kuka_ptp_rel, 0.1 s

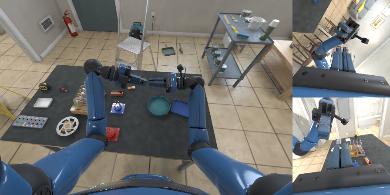R joints 2 21 94 88 -91 115, 555 -8 1157, 3 100 -3, 100 -3 0, 8. L joints 3 25 110 77 -106 -111, 516 30 1199, 0 -94 -35, 43 -31 85, 5. Torso joints 725. Base. Camera 104 3 1642, 59 2 -81, 4 -100 0

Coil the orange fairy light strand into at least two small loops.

R: GRIP(0.0)
L: GRIP(8.4)
